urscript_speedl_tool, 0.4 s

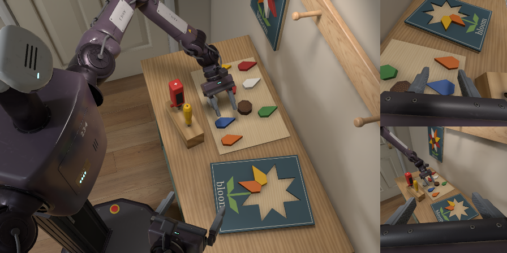R -21 853 312, 37 39 84, 93 -14 -35, 110. L 84 1233 814, 32 68 -66, -90 0 -43, 56. Base. Camera 1340, -3 86 52, 100 4 0

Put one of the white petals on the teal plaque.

speedl(in_tool([0.000, 0.000, 0.000, 0.00, 0.00, 0.00]), a=5) # right
rq_move(0) # right
speedl(in_tool([-0.176, -0.002, -0.132, 0.22, -0.08, -0.22]), a=5) # left
rq_move(126) # left
set_base([0.000, 0.000, 0.000])
